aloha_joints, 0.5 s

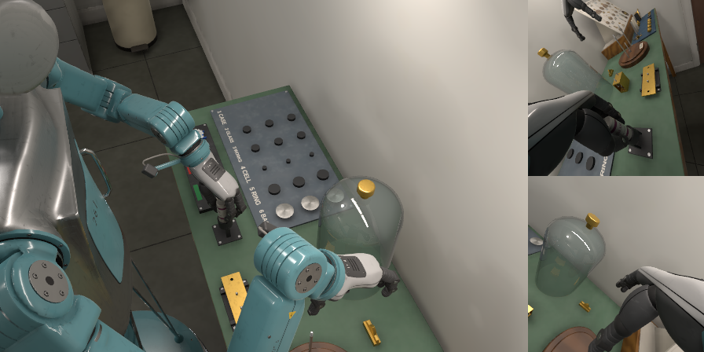R joints 36 32 -7 125 32 -109 25, 478 -284 218, 0 0 -100, 100 0 0, 96, tips 15 -12 123, 21 106 124, 4 106 125. L joints 29 30 -51 130 29 -78 16, 356 44 75, 1 -1 -100, -64 77 -1, 16, tips 15 -31 124, 24 -62 126, 6 -61 125. Torso joints 324. Base. Camera 261 -584 955, 18 61 -77, 94 -33 -4
[0.507, 0.520, -0.898, 2.260, 0.511, -1.368, 0.277, 0.16, 0.015, -0.031, 0.124, 0.024, -0.062, 0.126, 0.006, -0.061, 0.125, 0.627, 0.559, -0.125, 2.187, 0.563, -1.903, 0.428, 1.00, 0.015, -0.012, 0.123, 0.021, 0.106, 0.124, 0.004, 0.106, 0.125, 0.324, 0.000, 0.000, 0.000]

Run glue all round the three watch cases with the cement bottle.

[0.504, 0.519, -0.900, 2.258, 0.508, -1.365, 0.277, 0.26, 0.015, -0.025, 0.124, 0.024, -0.068, 0.126, 0.006, -0.067, 0.125, 0.627, 0.559, -0.125, 2.187, 0.563, -1.903, 0.428, 1.00, 0.015, -0.012, 0.123, 0.021, 0.106, 0.124, 0.004, 0.106, 0.125, 0.324, 0.000, 0.000, 0.000]
